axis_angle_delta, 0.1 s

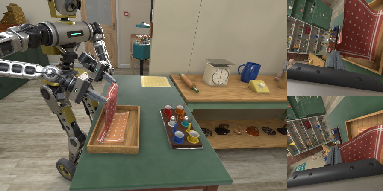R 521 -268 223, 79 37 -49, -45 -21 -87, 1. L 424 -70 211, 89 1 -46, -45 -21 -87, 2. Base. Camera 909 -694 543, -39 80 -46, 89 46 4

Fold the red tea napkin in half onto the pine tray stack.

right position: 1.0 0.5 -1.0; rotation: -0.53 0.85 0.00 1.6; gripper: 0.0
left position: 1.0 0.5 -1.0; rotation: -0.53 0.85 0.00 1.6; gripper: 0.0
